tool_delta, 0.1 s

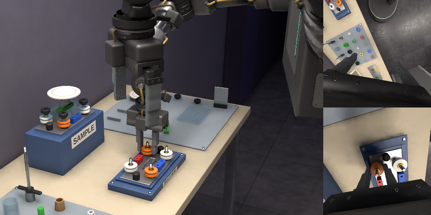R -32 684 1248, 0 100 0, 91 0 -41, 35. L -40 328 748, 0 100 0, 49 0 -87, 110. Camera 728, 1 41 91, 100 -1 0

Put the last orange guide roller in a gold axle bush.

R500500501500500500510 L500500500
